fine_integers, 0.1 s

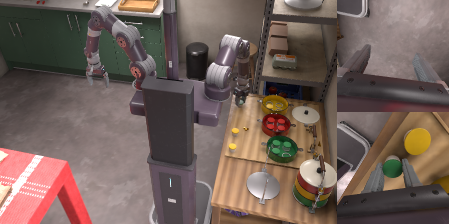R 447 -290 42, 0 -1 -100, 75 -66 1, 41. L 174 529 266, 0 0 -100, 0 100 0, 94. Base. Camera -1183 -337 1396, 71 23 -67, 27 -96 -5
44702,-29014,4183,28580,12863,15,4084,17379,52885,26610,2,-31396,28,9400,0,0,0

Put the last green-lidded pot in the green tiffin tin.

44695,-29004,4302,28574,12868,40,3683,17352,52876,26618,0,-31408,15,9400,4,-3,-3
